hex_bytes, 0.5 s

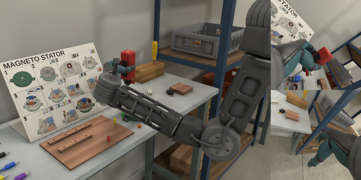R 504 421 1031, 0 100 0, -27 0 96, 86, tips 15 -4 125, 24 97 125, 6 98 125, -10 40 66. L -31 322 935, 66 10 74, 74 1 -67, 36, tips 15 -19 125, 21 -69 125, 4 -70 124, -11 -70 120. Base. Camera 529, 0 41 91, 100 -1 0

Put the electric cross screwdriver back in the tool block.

8008008008008008001A280080080080080080080080080080080080084F8157FB9A07EC7D7C998037FC7EC800800800800800800800800800800800800
